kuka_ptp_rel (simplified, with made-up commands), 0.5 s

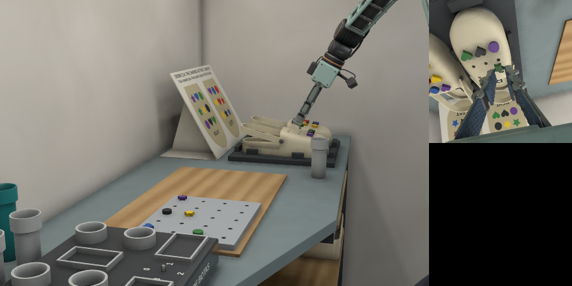R joints 33 16 -20 108 39 45 -76, 443 -333 135, 46 0 -89, 0 100 0, 20. Torso joints 234. Base. Camera 258 1241 401, 27 -94 -21, -96 -28 0

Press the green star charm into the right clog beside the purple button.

PTP_REL {A1 0.21, A2 0.91, A3 0.47, A4 0.49, A5 1.05, A6 -1.15, A7 -1.02}
GRIP(9.0)
